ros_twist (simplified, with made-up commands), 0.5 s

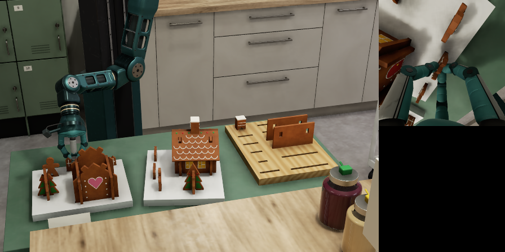R 64 -428 66, 3 -9 -100, -72 69 -8, 5, tips 0 -15 152, 7 4 150, -7 4 151. Base. Camera 1236 -1546 1030, -47 74 -47, 84 53 -1

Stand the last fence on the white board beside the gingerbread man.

twist: {linear: {x: 0.000, y: 0.000, z: -0.027}, angular: {x: 0.00, y: 0.00, z: 0.00}}
gripper: {position: 0.000}
thumb: {thumb_x: 0.000, thumb_y: 0.000, thumb_z: 0.000}
index: {index_x: 0.000, index_y: 0.000, index_z: 0.000}
middle: {middle_x: 0.000, middle_y: 0.000, middle_z: 0.000}
cmd_vel: {linear: {x: 0.000, y: 0.000}, angular: {z: 0.000}}
